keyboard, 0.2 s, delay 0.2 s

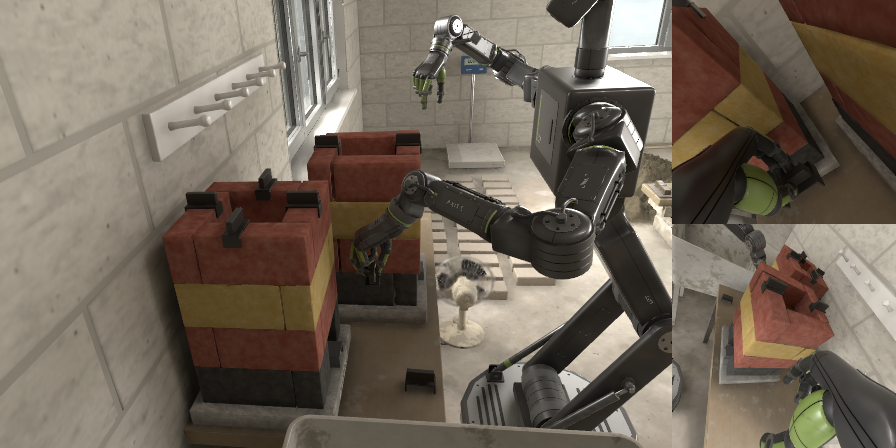R 262 350 1493, 0 100 0, -68 0 -73, 44, tips 15 6 125, 15 87 125, 6 44 74, -10 40 66, -21 39 59. L 41 579 945, -1 100 0, 99 1 -11, 7, tips 15 -36 124, 24 -59 125, 6 -59 125, -10 -43 56, -22 -42 51. Base. Camera 813, -3 44 90, 100 7 0

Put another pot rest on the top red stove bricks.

L> r45 w4 x7
